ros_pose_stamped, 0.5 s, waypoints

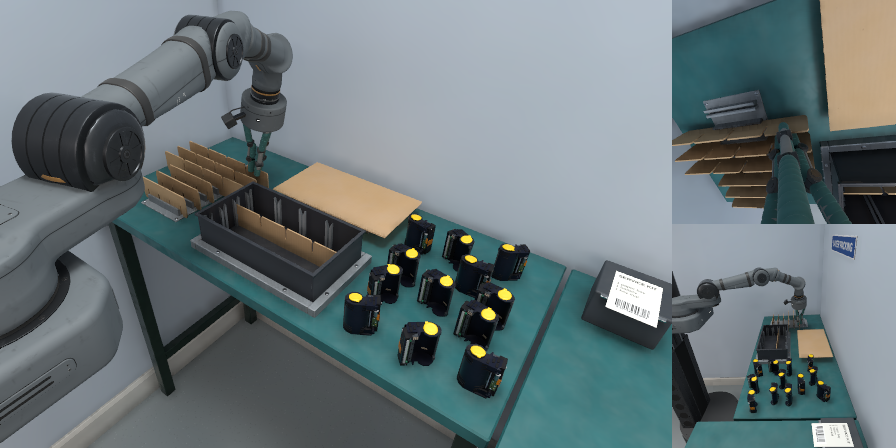R 705 249 64, 0 22 -97, 49 -85 -19, 8. Base. Camera -11 -466 613, 68 45 -58, 57 -82 4
pose: {position: {x: 0.7047, y: 0.2492, z: 0.0636}, orientation: {x: -0.962, y: -0.251, z: -0.030, w: 0.108}}
gripper: {position: 0.0078}
base: {forward: 0.0000, left: 0.0000, turn_left: 0.000}

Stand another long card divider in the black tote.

pose: {position: {x: 0.7047, y: 0.2492, z: 0.0836}, orientation: {x: -0.962, y: -0.250, z: -0.028, w: 0.108}}
gripper: {position: 0.0003}
base: {forward: 0.0000, left: 0.0002, turn_left: 0.000}
